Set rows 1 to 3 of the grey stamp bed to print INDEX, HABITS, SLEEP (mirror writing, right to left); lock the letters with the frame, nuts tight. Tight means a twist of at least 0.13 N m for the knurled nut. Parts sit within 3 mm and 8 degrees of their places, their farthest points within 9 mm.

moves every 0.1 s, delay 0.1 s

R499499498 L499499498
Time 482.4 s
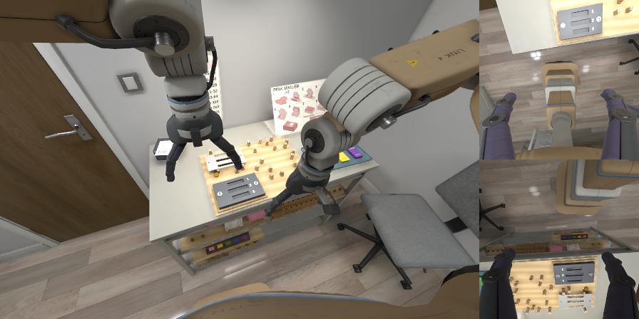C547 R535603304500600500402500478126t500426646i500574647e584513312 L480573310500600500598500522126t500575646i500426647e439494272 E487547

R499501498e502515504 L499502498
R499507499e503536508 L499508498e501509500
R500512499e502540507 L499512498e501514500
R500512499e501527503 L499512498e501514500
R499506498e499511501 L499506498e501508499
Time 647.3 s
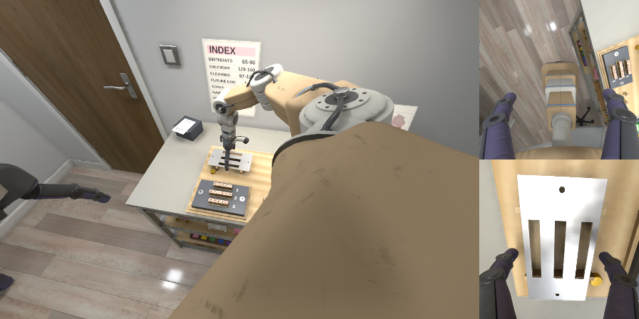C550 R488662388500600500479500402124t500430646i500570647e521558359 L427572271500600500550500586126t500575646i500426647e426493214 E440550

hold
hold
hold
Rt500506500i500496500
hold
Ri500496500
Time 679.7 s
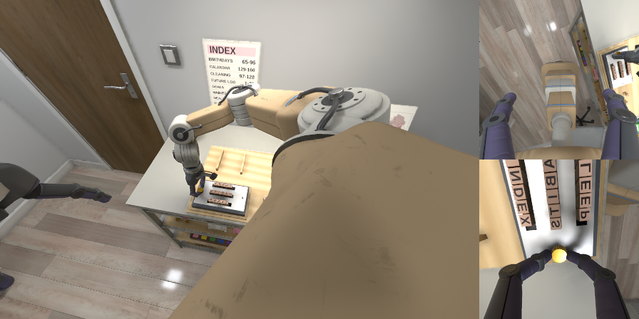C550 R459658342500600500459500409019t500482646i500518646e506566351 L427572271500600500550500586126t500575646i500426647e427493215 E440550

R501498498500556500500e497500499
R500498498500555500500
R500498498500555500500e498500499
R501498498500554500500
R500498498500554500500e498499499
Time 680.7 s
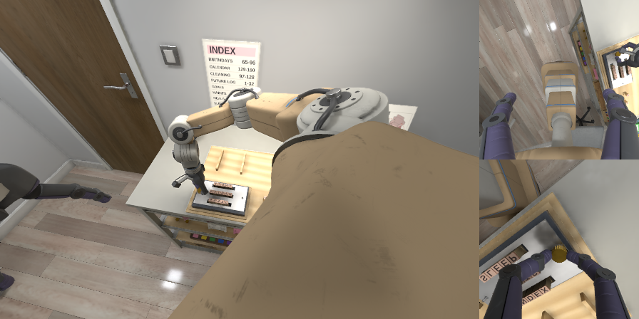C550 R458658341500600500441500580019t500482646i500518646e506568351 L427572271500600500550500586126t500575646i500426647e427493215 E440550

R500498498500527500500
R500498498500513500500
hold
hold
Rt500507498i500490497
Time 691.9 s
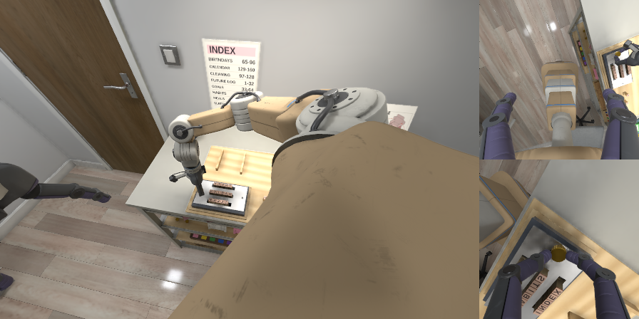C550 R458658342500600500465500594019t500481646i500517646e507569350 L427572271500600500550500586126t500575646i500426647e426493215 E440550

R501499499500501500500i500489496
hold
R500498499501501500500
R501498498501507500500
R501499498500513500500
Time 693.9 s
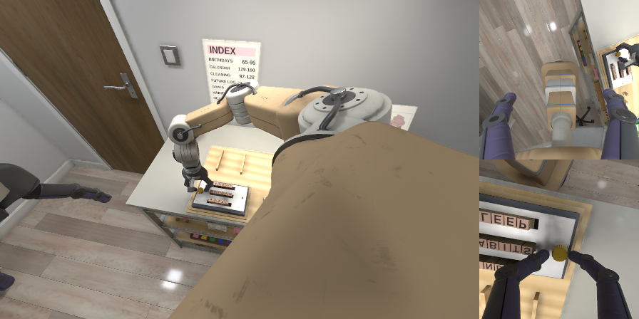C550 R459658342500600500400500495028t500477646i500522646e505564352 L427572271500600500550500586126t500575646i500426647e427493215 E440550

R501501498500463500500
R500499499500477500500
R500499499500489500500i500501500
hold
R501498498
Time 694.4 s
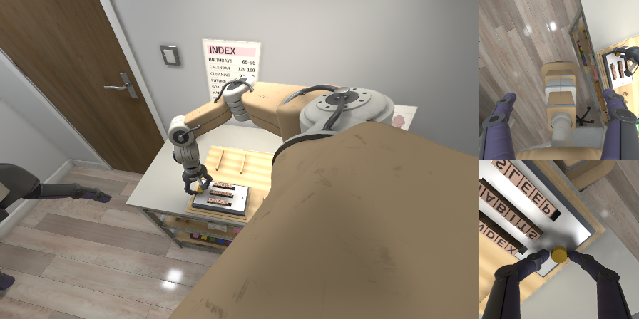C550 R458659342500600500415500448029t500477646i500522646e503561352 L427572271500600500550500586126t500575646i500426647e427493215 E440550

hold
Rt500505500i500496500
hold
Rt500505500i500496500
Rt500500501i500496500
Rt500501500i500499500
Rt500511495i500485494
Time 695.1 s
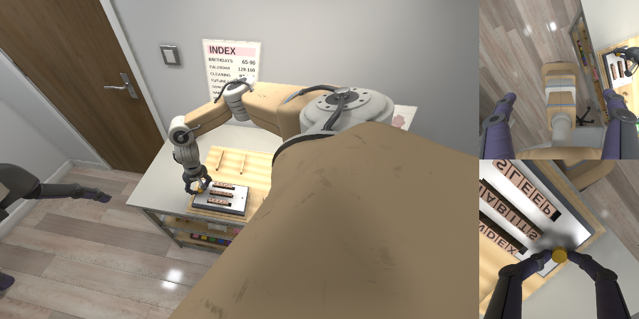C550 R459659341500600500415500448019t500482646i500518646e503561352 L427572271500600500550500586126t500575646i500426647e427493215 E440550

Rt500522490i500471486
Rt500528485i500462478
Rt500526486i500463479
hold
R500497498500501500500t500526487
R500497498500504500500
R500497498500508500500
R500497498500512500500
R500497499500513500500
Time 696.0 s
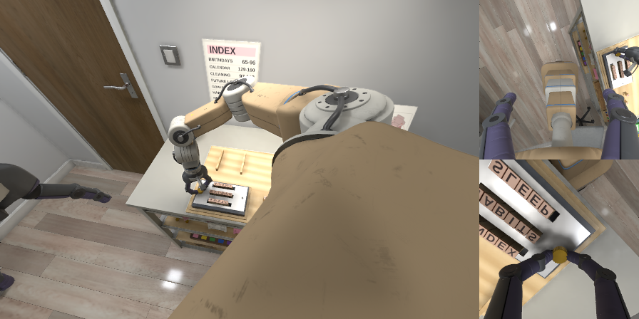C550 R459659341500600500411500454018t500484645i500518646e503562352 L427572271500600500550500586126t500575646i500426647e427493215 E440550

R500497499500509500500
hold
hold
R500498498500508500500
R500498498500514500500
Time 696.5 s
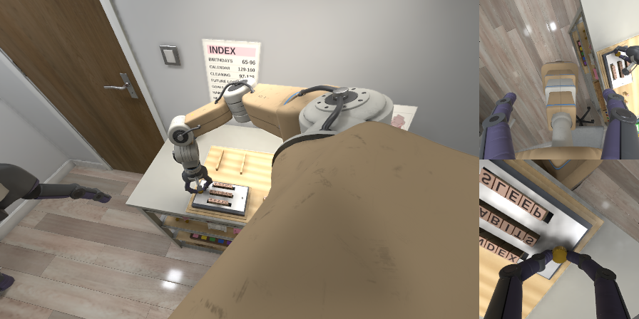C550 R459659341500600500406500465018t500484645i500517646e504562352 L427572271500600500550500586126t500575646i500426647e426493215 E440550

R500497499501511500500
hold
hold
R500497499500508501500
R500497499500515501500
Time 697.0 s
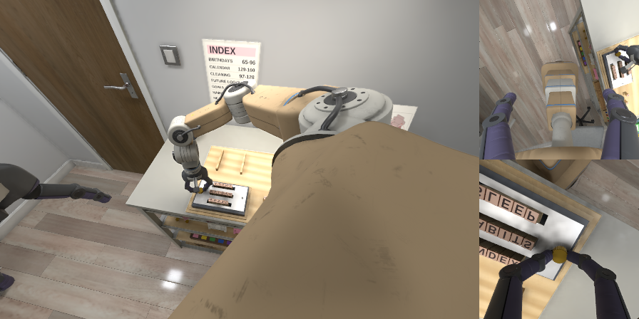C550 R459659341500600500402500478018t500484645i500517646e504563352 L427572271500600500550500586126t500575646i500426647e426493215 E440550

R500498498500511500500
hold
R500497499500502500500
hold
hold
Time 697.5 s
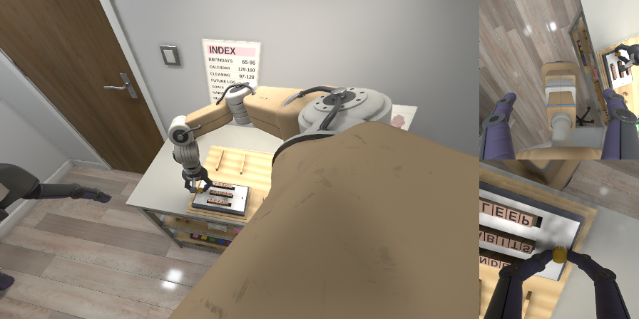C550 R458659341500600500400500492018t500483645i500517646e504564352 L427572271500600500550500586126t500575646i500426647e426493215 E440550

R500498499500508500500
R500498499500515500500
R500497499500511500500
hold
R500498499501502500500
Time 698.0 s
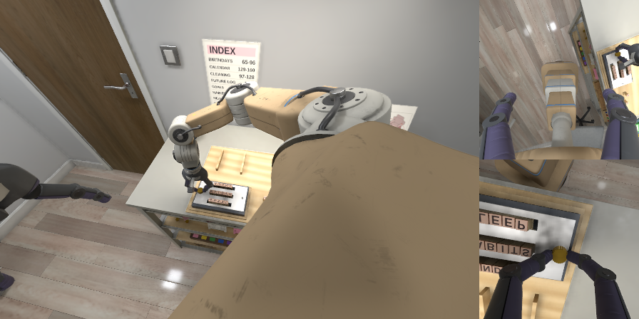C550 R458659341500600499400500505018t500483645i500518646e505565352 L427572271500600500550500586126t500575646i500426647e426493215 E440550

hold
hold
R500497499500509500500
R500497499500515500500
R500498499500512500500
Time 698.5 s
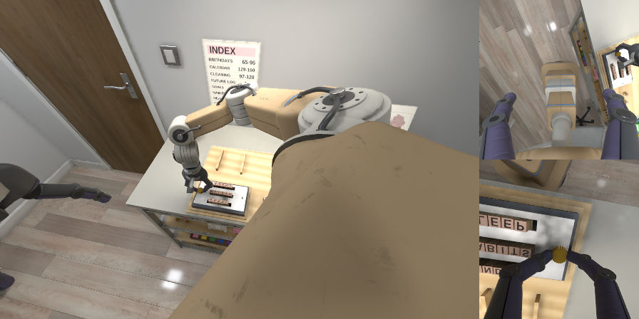C550 R458659341500600500400500510018t500483645i500517646e505565351 L427572271500600500550500586126t500575646i500426647e427493215 E440550

hold
hold
R500497498500509500500
R500497498500515500500
R500498496500511500500
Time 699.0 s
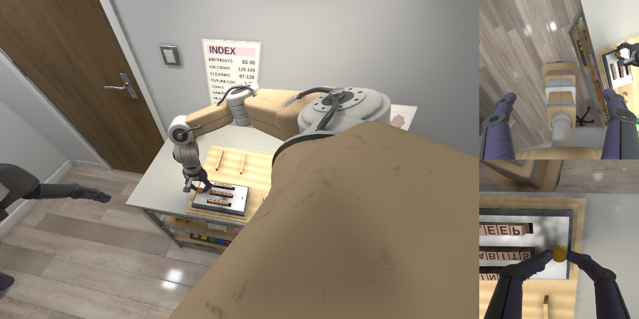C550 R458659342500600500403500524017t500483645i500517646e505565351 L427572271500600500550500586126t500575646i500426647e426493215 E440550

hold
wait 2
Rt500520491i500472486
Rt500507498i500490497
Rt500499500i500501500
Rt500497500i500503500
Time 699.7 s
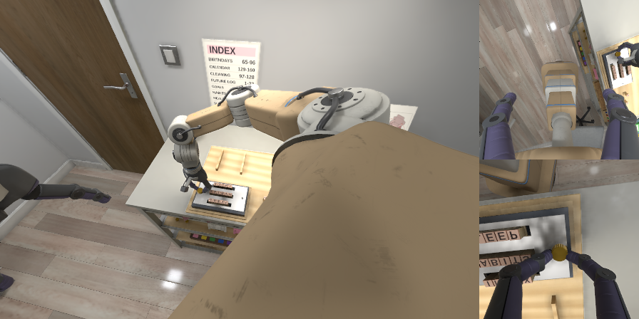C550 R459659342500600500406500533018t500483646i500517646e505566351 L427572271500600500550500586126t500575646i500426647e426493214 E440550

Rt500496500i500504500
Rt500495499i500506500
Rt500495500
Rt500497500i500503500
R501498499
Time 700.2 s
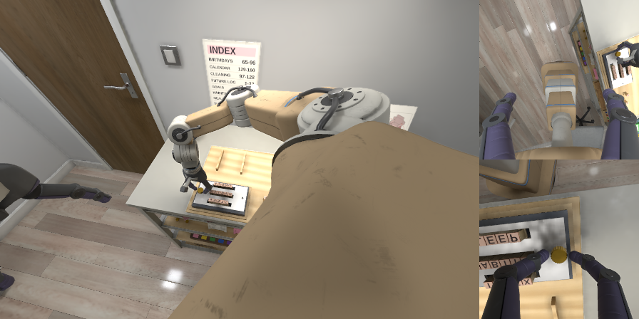C550 R458659341500600500406500534032t500475646i500524646e505566351 L427572271500600500550500586126t500575646i500426647e427493215 E440550

R501496499
R501494499
R501491498
R501489499e499492503
R501488499500499500500e499490504
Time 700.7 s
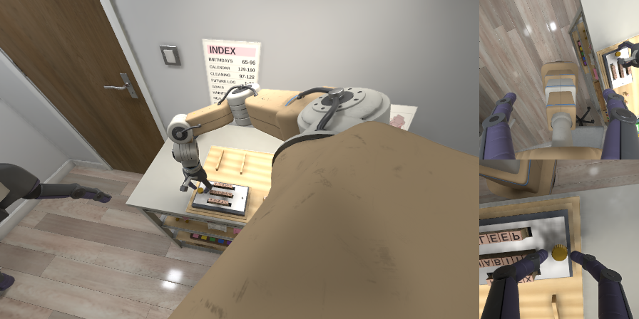C550 R459657341500600500406500533033t500475646i500524646e505565352 L427572271500600500550500586126t500575646i500426647e427493215 E440550

R506488501500497500500e503488506
R522491508500487500500e517486512
R540494515500475500500
R556497520500464500500
R567498521500456500500
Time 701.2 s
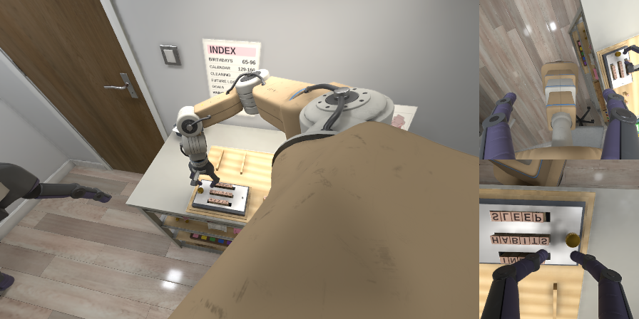C550 R471652347500600500400500507033t500475646i500524646e521557359 L427572271500600500550500586126t500575646i500426647e427493215 E440550

R570499516500453500500
R570499510500452499500
R567498504500453499500
R566498498500453499500
R565498492500452500500
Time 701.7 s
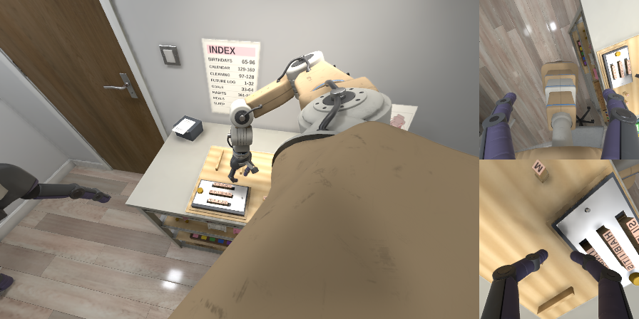C550 R508652353500600500431500427033t500475646i500524646e553548359 L427572271500600500550500586126t500575646i500426647e426493215 E440550

R564498486499452500500
R564499480500451500500
R561499475500452500500
R560498467500452500500
R558499462500452501500
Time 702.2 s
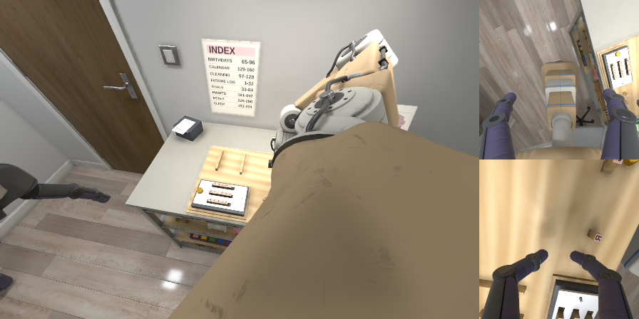C550 R539652345500600500506500400033t500475646i500524646e572537351 L427572271500600500550500586126t500575646i500426647e426493215 E440550

R555502456500452501500
R554506452500453501500e497504502
R546513456500460501500e485527513
R535518464501469500500
R519515478501481500500
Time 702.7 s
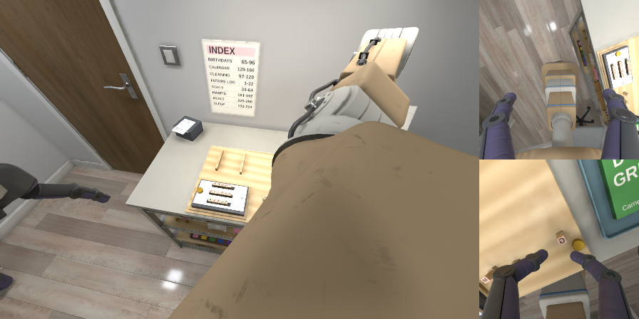C550 R569656322500600499579499439033t500475646i500525646e574537350 L426572271500600500550500586126t500575646i500426647e426493215 E440550

R506510491501492501500
R500504497
hold
R500499499
hold
